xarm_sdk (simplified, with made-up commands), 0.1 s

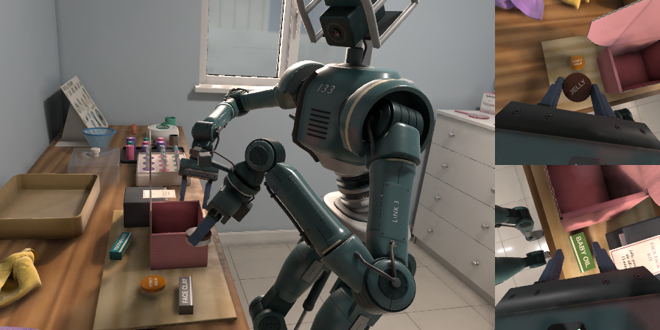R 387 -152 69, 19 42 -89, 98 -11 16, 54. L 419 196 158, 53 -21 -83, -42 -90 -4, 51. Base. Camera 534 935 545, -25 -92 -31, -97 24 7
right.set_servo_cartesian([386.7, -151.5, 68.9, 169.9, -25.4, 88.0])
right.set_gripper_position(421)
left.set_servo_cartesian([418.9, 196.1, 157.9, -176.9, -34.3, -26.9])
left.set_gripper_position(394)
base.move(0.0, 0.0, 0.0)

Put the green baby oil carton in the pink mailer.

right.set_servo_cartesian([386.5, -151.8, 68.9, 169.7, -25.8, 88.1])
left.set_servo_cartesian([419.2, 196.2, 157.7, -177.0, -34.2, -26.9])
left.set_gripper_position(356)
base.move(-0.1, -0.2, 0.0)
